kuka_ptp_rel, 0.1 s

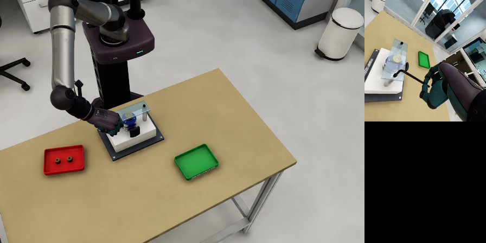R joints 51 49 36 65 17 73 -102, 596 -184 183, 10 7 -99, 35 93 10, 0, tips 19 38 106, 20 52 107, 7 45 62, -10 43 56, -22 41 51. Torso joints 672. Base. Camera 1347 -325 1255, -52 29 -80, 43 90 5

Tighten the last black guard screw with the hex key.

PTP_REL {A1 0.30, A2 -0.42, A3 -0.14, A4 0.54, A5 0.38, A6 -0.93, A7 0.67}
GRIP(0.3)
